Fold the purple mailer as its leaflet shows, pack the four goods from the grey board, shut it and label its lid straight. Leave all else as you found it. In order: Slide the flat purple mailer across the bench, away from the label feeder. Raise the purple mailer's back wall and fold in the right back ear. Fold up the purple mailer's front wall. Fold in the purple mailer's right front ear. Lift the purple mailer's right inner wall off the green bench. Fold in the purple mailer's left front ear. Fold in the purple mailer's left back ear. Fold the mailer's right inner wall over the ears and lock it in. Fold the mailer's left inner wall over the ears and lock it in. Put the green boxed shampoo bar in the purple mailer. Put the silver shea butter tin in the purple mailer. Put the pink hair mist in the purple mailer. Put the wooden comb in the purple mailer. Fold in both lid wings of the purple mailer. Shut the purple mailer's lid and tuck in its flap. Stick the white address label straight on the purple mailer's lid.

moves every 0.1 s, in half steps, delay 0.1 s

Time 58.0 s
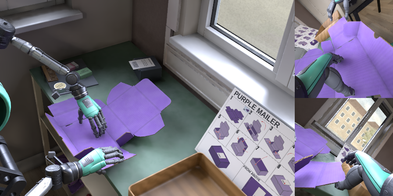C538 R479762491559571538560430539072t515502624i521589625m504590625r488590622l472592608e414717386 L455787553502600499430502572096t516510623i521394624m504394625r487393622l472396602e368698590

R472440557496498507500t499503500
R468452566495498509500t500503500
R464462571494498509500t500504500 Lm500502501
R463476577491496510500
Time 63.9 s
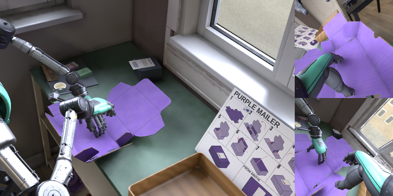C538 R469739514511598518550479584071t515504625i521589625m504590625r488590622l472592608e449707400 L455787553502600499431502572096t516510622i521394624m504394625r487393622l472396602e368698591

R485560548475508516500t500490500i500510500m500510500r500510500l500508496 Lt499487502i500508501m500509500r500509500l500506503
R483584557473506517500t500486499i500514499m500515500r500513500l500511495 Lt499489502i500511501m500512500r500512500l500508504
R489594549480504513500t500489498i500511499m500512500 Lt500491501i500512500m501514501r500512500
R495604534488504507500i500506499r500507500l499507496 Lt500489501i500505500m501515501r500505500l500505502
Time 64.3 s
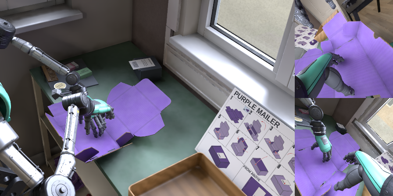C538 R466749521503600505554494584091t515494625i521600625m504599626r488600622l473597606e450715414 L455787553501600500430501572096t515510623i521401625m503394624r488402622l472401605e368697590

R503606521l499504498 Li500507500m501515501r500505500l500505502
R505608512 Li500506500
R504604507 Lt500491501m500507502r500502500
R503588503 Li500504501m500507502
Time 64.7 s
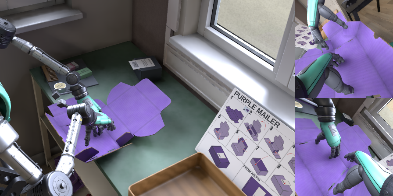C538 R466771526500600499555501583096t515488623i521606624m504606626r488607622l472603603e445722421 L455786553501600500430501572086t515505624i521406625m504402624r488410622l472407608e369697590

R504568501 Lt500492501
R504550501e493506504
R502540501 L491520502m500506501
R501528498 L491496502t500492501
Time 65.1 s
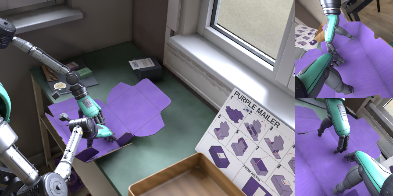C538 R466785527500600500555500584096t515488623i521606624m503605625r488607622l472605602e442725422 L455786553501600500431501572084t515504624i521408625m504402625r488410622l472408608e368697590

Rm501503501 L491466504501498502500
Rm501504501 L491450510499484496500t500496500m500505500e473458530
Rm501505501 L485452517496472491500t500491500i500504500m500502500
Rm501506501 L478460519495466486500t501474499i500514500m500506500
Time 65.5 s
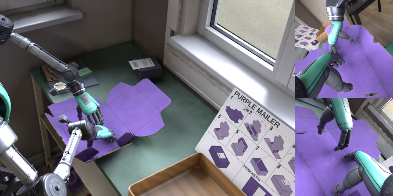C538 R466786527502600502555497583096t515487623i521606624m503603624r488607622l472605602e441725422 L453781554502600500428501569072t515497625i521410626m504408625r488410622l472408608e365693594

L476460519495466486500t500496500i500502500m500502500
Rm501507501 L477462517495466486500t500509500i500495500l501501501
L477464517495466486500m500498500
Rt501501500m501508501 L477466517495466486500
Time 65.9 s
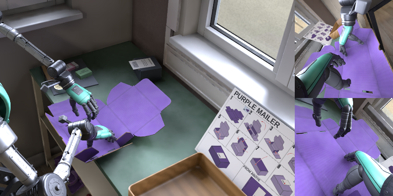C538 R466786527503600502555496583096t515488623i521606624m504603625r488607622l472605602e441725422 L448771558514599499413512547064t515491625i521413626m504412625r488410622l472409608e350687600

L474470520495464486500l500499500
Rm502509501 L472474521496464484500l500499500
Rm502509501 L469478523498464485500
Rm502510501 L465482522497466487500
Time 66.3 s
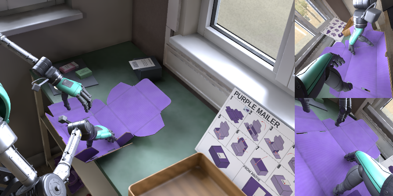C538 R466786527503600503555496583096t515488623i521606624m504604625r488607622l472605602e441725422 L442765561523597500406522526070t515496625i521411626m504411625r488410622l473408608e337692599

L463486521495466486500
Rm501511500 L461488521496466484500
Rt501501500m501511499 L459490520496464484500
Rt501502500 L459490520495464486500
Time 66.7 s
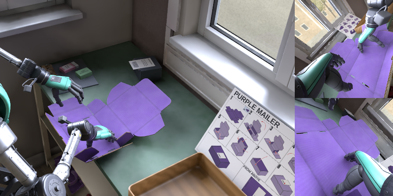C538 R466786527503600503555496583096t515488623i521606624m505607626r488607622l472605602e441725421 L434761565532595505405532502070t515496625i521411626m504411625r488410622l473408608e322694595

Rt502504501 L458492518497466487500
Rm500502500 L448500507498468483500
Rm500499500 L436510491501470480500
Rm500497501 L425524470504476478500
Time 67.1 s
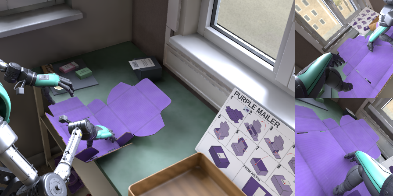C538 R466786527502600502555497584096t515488622i521606624m505615624r488607622l472605602e442725422 L425759568541591511412542479070t515496625i521411626m504411625r488410622l473408608e312693592

Rm500495501 L423532455505482481500
Rm500493502 L450524464504490486500
Rm499492502
Rm499490503
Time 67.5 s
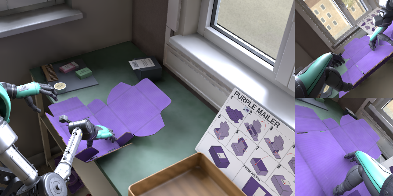C538 R466786527502600501555498584096t515488622i521606624m505615624r488607622l472605602e442725422 L410763561551584520422554469070t515496625i521411626m504411625r488410622l473408608e305695588

Rm499489503 L503504503
Ri501501500m500487503
Rm500486503
Rm500485503
Rm499483503
Rm499482503
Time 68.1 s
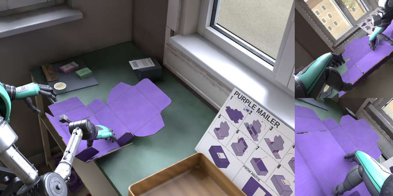C538 R466786528502600502555498584096t515487622i521605625m504613624r488607622l472605602e442725422 L410764561551584520422555469070t515496625i521411626m504411625r488410622l473408608e305696588

Ri501502499m499481503
Rm500481503
Ri500503499m500482504
Rm500483504
Rm500483504
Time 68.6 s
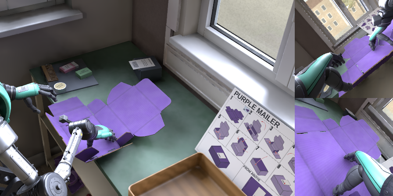C538 R466786528502600502554497584096t515487622i521605625m504608624r488607622l472605602e442725422 L410764561551584520422555469070t515496625i521411626m504411625r488410622l473408608e305696588

Ri500501500m500483503
Ri500499500 L502500501
hold
Rm500483502
hold
